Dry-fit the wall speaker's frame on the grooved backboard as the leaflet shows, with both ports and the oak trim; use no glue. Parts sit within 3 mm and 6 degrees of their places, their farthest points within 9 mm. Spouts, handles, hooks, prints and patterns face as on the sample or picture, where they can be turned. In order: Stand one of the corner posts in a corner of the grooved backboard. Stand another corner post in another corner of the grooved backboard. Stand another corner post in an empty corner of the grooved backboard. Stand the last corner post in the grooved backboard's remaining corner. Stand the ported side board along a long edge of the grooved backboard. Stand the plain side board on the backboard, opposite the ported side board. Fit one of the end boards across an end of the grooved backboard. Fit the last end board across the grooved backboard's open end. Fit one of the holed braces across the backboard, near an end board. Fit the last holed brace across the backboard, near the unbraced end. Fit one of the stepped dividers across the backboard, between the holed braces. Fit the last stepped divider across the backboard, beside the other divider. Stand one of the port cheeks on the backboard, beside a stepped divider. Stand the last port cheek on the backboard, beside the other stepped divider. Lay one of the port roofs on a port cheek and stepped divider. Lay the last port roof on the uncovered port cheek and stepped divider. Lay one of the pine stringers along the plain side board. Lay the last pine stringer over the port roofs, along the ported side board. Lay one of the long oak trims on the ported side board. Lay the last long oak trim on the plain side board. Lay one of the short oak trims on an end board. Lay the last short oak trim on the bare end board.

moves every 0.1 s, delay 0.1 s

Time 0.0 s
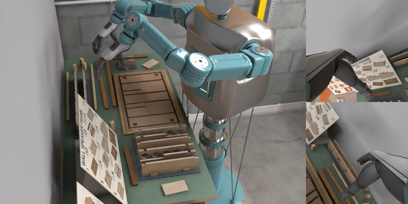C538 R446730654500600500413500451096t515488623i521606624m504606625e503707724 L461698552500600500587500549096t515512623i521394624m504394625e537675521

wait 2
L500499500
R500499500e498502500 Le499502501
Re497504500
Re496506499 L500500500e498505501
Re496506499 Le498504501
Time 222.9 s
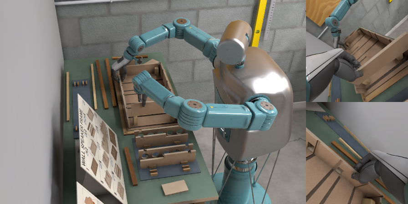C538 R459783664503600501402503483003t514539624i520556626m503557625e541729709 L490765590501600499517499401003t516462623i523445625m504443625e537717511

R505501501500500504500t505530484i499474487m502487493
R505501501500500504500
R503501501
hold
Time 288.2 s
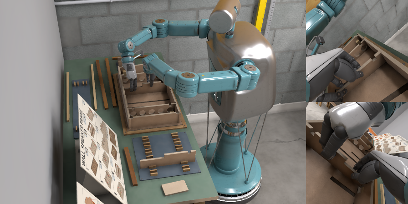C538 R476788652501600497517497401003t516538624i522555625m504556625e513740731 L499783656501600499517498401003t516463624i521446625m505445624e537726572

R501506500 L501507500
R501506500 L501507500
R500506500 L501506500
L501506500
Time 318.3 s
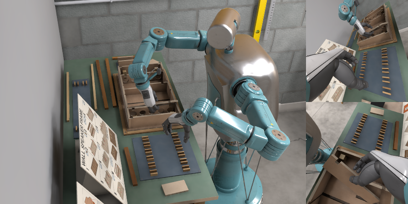C538 R506777606534575557505559419022t515528624i521565625m504565626e507721666 L526756526500600500577500436065t515493625i521413625m504413625e607731487

hold
R500501501501500500500
hold
Rt500505500i500496500m500494500
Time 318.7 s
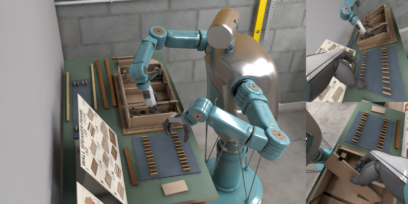C538 R506778607534574557505560420022t515528624i521565625m504565626e507721667 L526756526500600500577500436065t515493625i521413625m504413625e607731487

hold
Rt500505500i500495500m500494500
Rt500505500i500495500m500494500
Rt500504500i500495500m500494500
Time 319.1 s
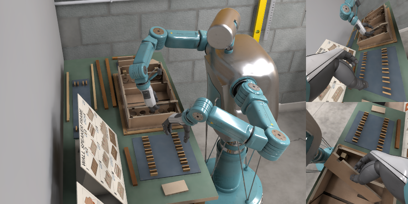C538 R506778607534574557505559420010t516534625i521560625m504559626e507721666 L526756526500600500577500436065t515493625i521413625m504413625e607731487

Ri500495500m500499499
Rt500500499i500495500
Rt500502499i500499499m500496498
Rt501515495i500492496m500492497
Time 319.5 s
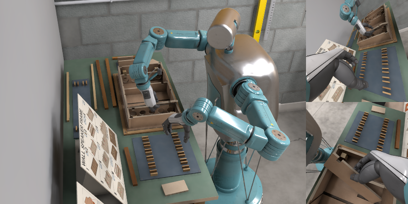C538 R506778607534575557505559420008t515534624i521556626m504558626e507721666 L526756526500600500577500436065t515493625i521413625m504413625e607731487

Rt503528488i499484492m501488495
Rt504535483i499478489m501485493
hold
Ri499478489
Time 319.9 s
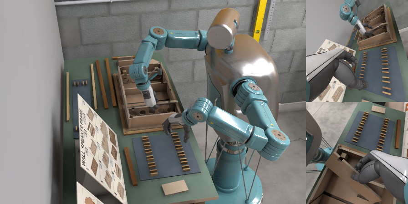C538 R507778607534574557505559420003t515538624i519556625m504556625e507721666 L526756526500600500577500436065t515493625i521413625m504413625e607731487

hold
Rt504530485i499479490m501488494
Rt503523490i498484493m500491496
hold
hold
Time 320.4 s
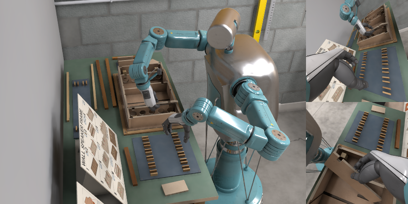C538 R506778607534574558505560420003t516538624i522556625m505556626e507721666 L526756526500600500577500436065t515493625i521413625m504413625e607731487

Rt503525489i500482492m501490495
R500500500t504530486i500479490m501488494
R500495500t505533484i500477489m501487494
R500489500t503527488i499481491m501489495
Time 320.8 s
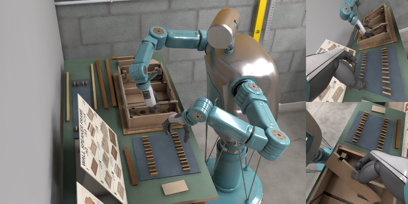C538 R507777607534574558505560420003t516538624i522555625m503555626e507721666 L526756526500600500577500436065t515493625i521413625m504413625e607731487

R500484501498500501500t502524490i498484493m501491496 L500500500
R500482502497500501500i501484493
R500485503494501501500t504528488i502481492
R500489504492502502500t504531485i498481491m501490495
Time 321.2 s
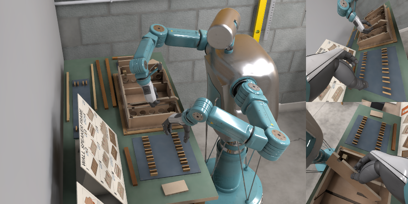C538 R507772607533577555505557418003t516537624i522555625m504555626e507719668 L526756526500600500577500436065t515493625i521413625m504413625e607731487

R500492505491503502500t504535482i497479489m501488493
R500493505491503502500
R500493505490502502500
R500494505490502502500m500488494
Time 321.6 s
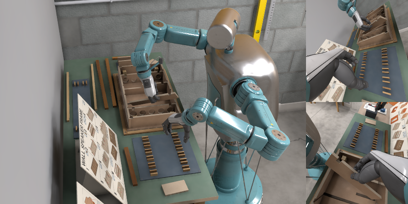C538 R507769608532584543500546411003t516537624i521554625m505555625e506717677 L526756526500600500577500436065t515493625i521413625m504413625e607731487

R500494506491502502500
R500494505491502502500e502498523
R500494505491502502500
R500494505491503502500
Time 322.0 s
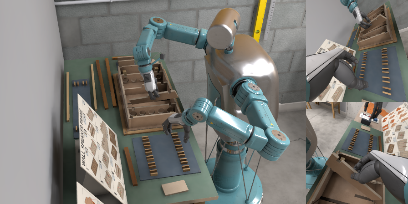C538 R506766610530591529495531405003t515537624i521554625m503555625e507717689 L526756526500600500577500436065t515493625i521413625m504413625e606731487

R500494506490503502500
R500494506490502502500
R500494507490501503500
R501493507490501504500
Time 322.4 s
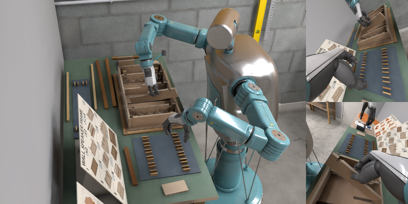C538 R506764612528595515491517402003t515537624i521554625m503555625e508719699 L526756526500600500577500436065t515493625i521413625m504413625e606731487

R501492509491499505500
R501491512493496507500
R500491513495494508500
R500491513496494509500
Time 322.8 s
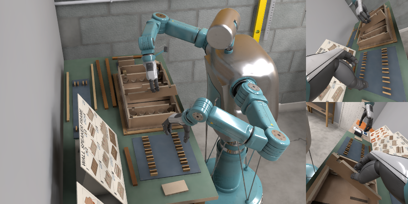C538 R506760616518598505495506400003t515537624i521554625m503555625e511720708 L526756526500600500577500436065t515493625i521413625m504413625e606731487

R500493513497493508500
R499495515497493508500e508499517
R496499518497492507500e509501519
R493503521498491506500e508505517
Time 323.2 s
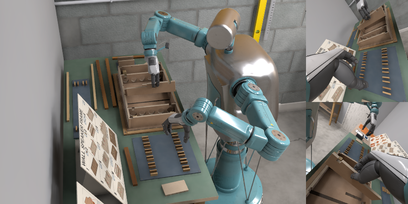C538 R505759623506600501505501400003t515537624i521554625m503555625e514720715 L526756526500600500577500436065t515493625i521413625m504413625e606731487

R491506521499492504500e507509516
R491507520500493503500
R493507516500494503500
R495506512500495502500
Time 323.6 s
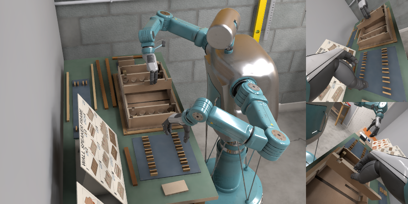C538 R502761630501600500514500401003t515537624i521554625m503555625e516723720 L526756526500600500577500436065t515493625i521413625m504413625e606731487

R497503507
hold
hold
hold
Rm501489495
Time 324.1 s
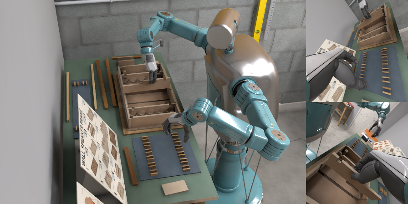C538 R501762632500600500517500402003t515537624i521554625m503555625e517725722 L526756526500600500577500436065t515493625i521413625m504413625e606731487

hold
hold
R500500500497500500500 L496500509500502500500t500495500i500505500m500506500
R500502500495500500500 L491500520500504500500t500490500i500511500m500511500
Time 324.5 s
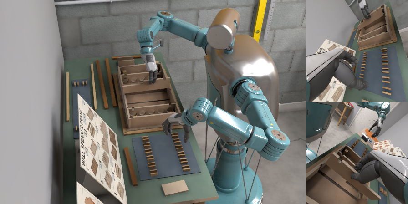C538 R501762632500600499517499402003t515537624i521554625m503555626e517725722 L525756527500600500576500436063t515492625i521414625m504414626e606731487

R500507501495501500500 L484499534500506500500t500489500i500512500m500512500
R500511500496501500500 L479499543500508500500t500490500i500512500m500512500e462486502
R500509500 L476499549500510500500t500490500i500512500m500512500e454483505
L476499552500510500500t500490500i500505500m500506500e451483509
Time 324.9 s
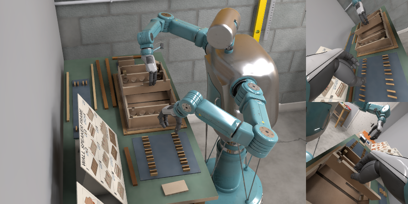C538 R501765632500600493517494402003t515537624i521554625m503555626e519728725 L517756543500600500569500427034t515479625i521430626m504430626e591725488

L476500552500510500500t500496500i500505500m500505500e450485514
R500499500 L475499552500510501500t500496500e451485518
L476498552501510501500t500494498i500505499m500504499
L476499552501510500500t500498500i500501500m500501500
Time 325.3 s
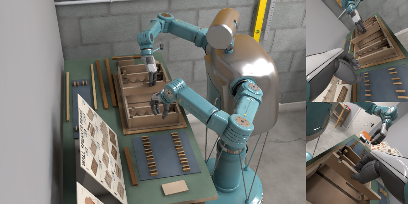C538 R501765632500600494517494402003t515537624i521554625m503555626e519728725 L507755565500600499558500418022t515472625i521435625m504435625e570719495

L476500552501511500500
L475499552500511501500m500499500
L476499552500510501500e458492538
L476499552500510501500e461494541
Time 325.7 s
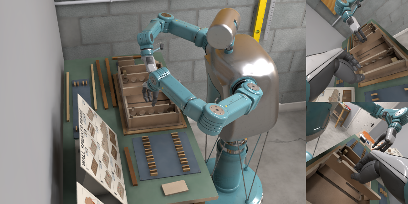C538 R501766632500600494517494402003t515537624i521554625m503555626e519728725 L497755587500600500544499410022t515472625i521435626m504435625e550717510

L476499552501510501500e463496545
L476500552501510500500
L476499552500510500500
L476499552500510501500
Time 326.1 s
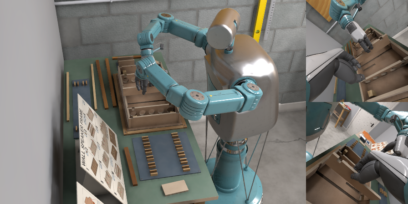C538 R501766632500600494517494402003t515537624i521554625m503555626e519728725 L487755608501600500531499405022t515472625i521435626m504435625e536716530

L476499551500510501500
L478501547501509501500e483505557
L485508533501506501500e490505540
L492514516500503501500
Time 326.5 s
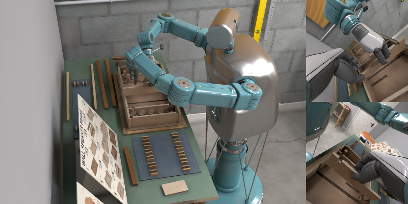C538 R501766632500600494517494402003t515537624i521554625m503555626e519728725 L478756627500600500518500402022t515472625i521435626m504435625e528719552

L496512505
hold
L500500500
hold
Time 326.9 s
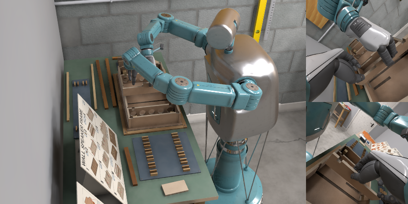C538 R501766632500600494517494402003t515537624i521554625m503555626e519728725 L477759628500600500518500402022t515472625i521435626m504435625e528720554

hold
hold
hold
L500507500501500499500
L500514499502500499500
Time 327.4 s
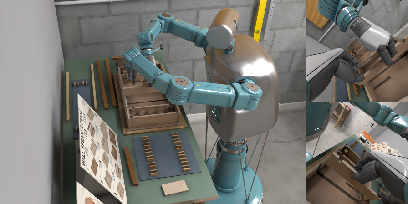C538 R501766632500600494517494402003t515537624i521554625m503555626e519728725 L477759628500600500518500402022t515472625i521435626m504435625e528720553

L500520499
L500522500
L501521500
L500517500
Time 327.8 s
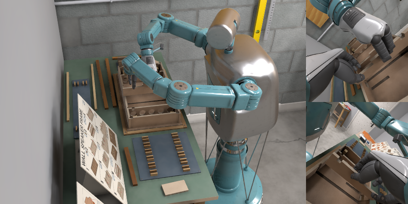C538 R501766632500600494517494402003t515537624i521554625m503555626e519728725 L478767628501600501518501402022t515472625i521435626m504435625e527726551

L500510499
L500504500
hold
Lt500495500i500504500m500503500
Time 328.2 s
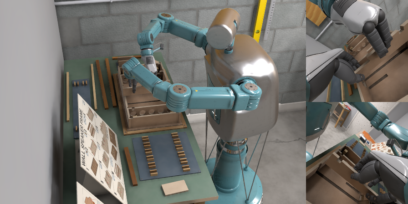C538 R501766632500600494517494402003t515537624i521554625m503555626e519728725 L477771628501600501518501402022t515472625i521435626m504435625e527728551

Lt500493500i500506500m500505500
Lt500493500i500506500m500505500
Lt500494500i500506500m500505500
Lt500494500i500506500m500505500
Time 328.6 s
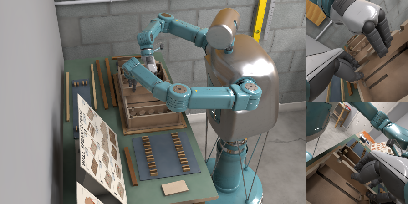C538 R501766632500600494517494402003t515537624i521554625m503555626e519728725 L477771628501600501518501402009t515465625i521442626m504440625e527728551

Lt500494500i500507500m500505500
Lt500499499i500501499m500505500
Lt500488496i500507497m500502498
Lt502474490i499515493m500505496
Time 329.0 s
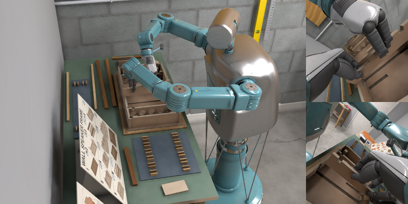C538 R501766632500600494517494402003t515537624i521554625m503555626e519728725 L477771628501600502518501402005t515464625i521444626m504444626e527728551

Lt504463482i498523489m500509494
Lt505462480i498525487m501512494
hold
Lt505464481
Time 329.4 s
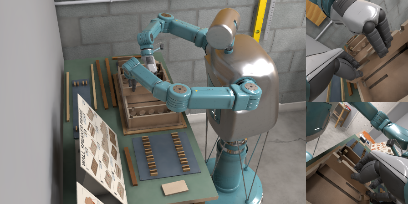C538 R501766632500600494517494402003t515537624i521554625m503555626e519728725 L477771628501600502518501402002t515461625i521444626m505443625e527728551

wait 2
R500497500 L500498500
R500495500 L500495500
R500493500 L500493500
R501493500501500500500 L500493500501500500500
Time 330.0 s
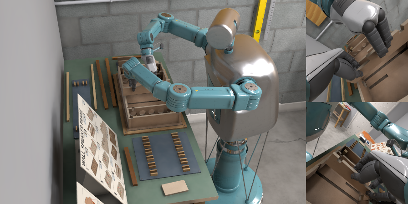C538 R501764632500600493516494402003t515537624i521554625m503555626e519728725 L477770628501600502518501402002t515461625i521444626m505443625e527727551

R503496499507499501500 L502497501508500501500e502503487
R505500498514499502500 L504501501514500502500
R506502497519499502500 L506503500518499502500
R506502498518500502500 L506503500518499502500
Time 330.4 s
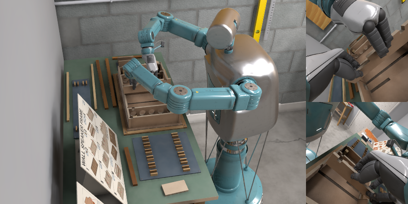C538 R502763632499600506517507402003t515537624i521554625m503555626e515722718 L479769629499599515518515403002t515461625i521444626m505443625e528731544

R504501500512500502500 L503502501512500501500
R501500500 L501501501
hold
hold
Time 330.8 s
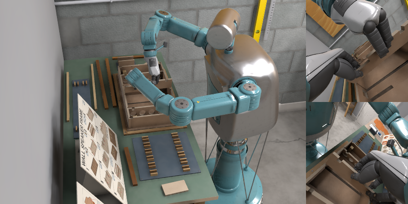C538 R503764633497598521517521404003t515537624i521554625m503555626e514720714 L480769630498596529518529406002t515461625i521444626m505443625e529736540

hold
R500503500 L500504500
R500507501 L500507501
R500507501 L500508501
